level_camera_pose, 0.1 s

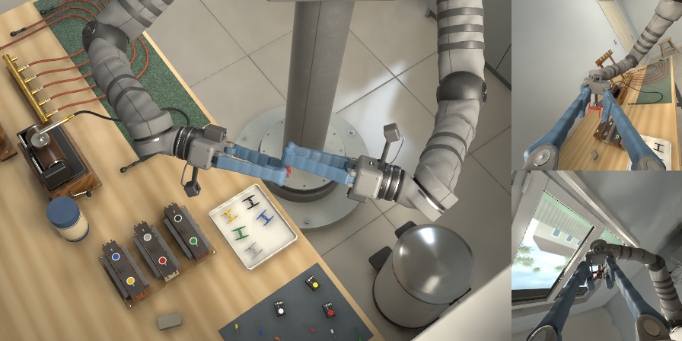R 47 969 494, 95 1 -32, 22 71 67, 36. L 67 945 514, -96 -2 29, 19 71 68, 24. Camera 2090, 0 89 46, 100 0 0
R512742373595501468522571567036 L517736379404498529519571568024

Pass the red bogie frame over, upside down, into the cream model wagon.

R512742373595501468522571567010 L517736379404498529519571568014
